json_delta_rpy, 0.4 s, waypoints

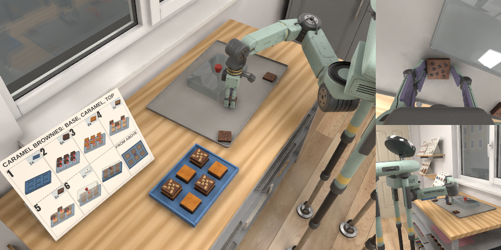R 615 -2 24, 0 0 -100, 17 -99 0, 60. Base. Camera 340 1008 989, 29 -61 -74, -90 -43 0

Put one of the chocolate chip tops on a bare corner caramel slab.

{"arm": {"position": {"x": 0.1, "y": 0.0, "z": 0.3}, "grip": 0.38}, "base": {"forward": 0.1, "left": 0.0, "turn_left": 0.0}}
